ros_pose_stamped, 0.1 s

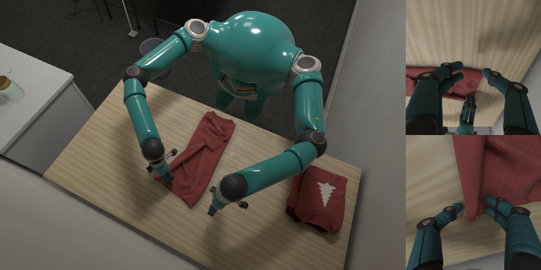R 636 -126 23, 5 1 -100, 38 93 2, 41, tips 0 -30 146, 12 28 147, -12 29 147. L 656 116 105, 2 -15 -99, 100 -2 2, 34, tips 0 25 145, 12 -27 146, -12 -26 146. Base. Camera 823 135 950, -41 -18 -90, -43 90 1
right_pose: {position: {x: 0.6357, y: -0.1261, z: 0.0233}, orientation: {x: 0.193, y: 0.981, z: 0.007, w: 0.022}}
right_gripper: {position: 0.0413}
right_thumb: {thumb_x: 0.0000, thumb_y: -0.0297, thumb_z: 0.1459}
right_index: {index_x: 0.0115, index_y: 0.0284, index_z: 0.1470}
right_middle: {middle_x: -0.0115, middle_y: 0.0289, middle_z: 0.1468}
left_pose: {position: {x: 0.6559, y: 0.1158, z: 0.1048}, orientation: {x: 0.713, y: 0.697, z: -0.045, w: 0.060}}
left_gripper: {position: 0.0339}
left_thumb: {thumb_x: 0.0000, thumb_y: 0.0248, thumb_z: 0.1452}
left_index: {index_x: 0.0115, index_y: -0.0268, index_z: 0.1463}
left_middle: {middle_x: -0.0115, middle_y: -0.0255, middle_z: 0.1463}
base: {forward: 0.0000, left: 0.0000, turn_left: 0.000}

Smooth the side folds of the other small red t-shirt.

right_pose: {position: {x: 0.6356, y: -0.1254, z: 0.0212}, orientation: {x: 0.193, y: 0.981, z: 0.008, w: 0.022}}
right_gripper: {position: 0.0411}
right_thumb: {thumb_x: 0.0000, thumb_y: -0.0291, thumb_z: 0.1459}
right_index: {index_x: 0.0115, index_y: 0.0278, index_z: 0.1469}
right_middle: {middle_x: -0.0115, middle_y: 0.0291, middle_z: 0.1468}
left_pose: {position: {x: 0.6592, y: 0.1338, z: 0.1051}, orientation: {x: 0.713, y: 0.697, z: -0.042, w: 0.062}}
left_gripper: {position: 0.0364}
left_thumb: {thumb_x: 0.0000, thumb_y: 0.0267, thumb_z: 0.1455}
left_index: {index_x: 0.0115, index_y: -0.0263, index_z: 0.1461}
left_middle: {middle_x: -0.0115, middle_y: -0.0255, middle_z: 0.1461}
base: {forward: 0.0000, left: -0.0001, turn_left: 0.000}
